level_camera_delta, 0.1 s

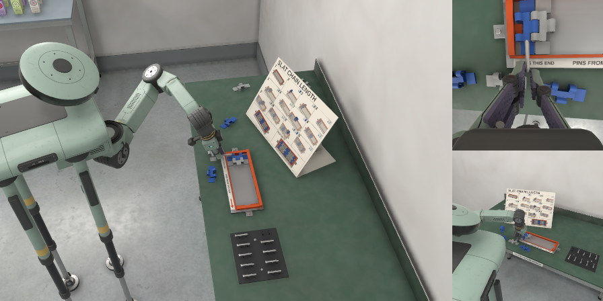R -39 1414 1308, 26 95 18, 13 15 -98, 8. Base. Camera 2349, 0 73 68, 100 1 0

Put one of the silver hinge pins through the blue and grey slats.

R494508516501500501492 B500500500
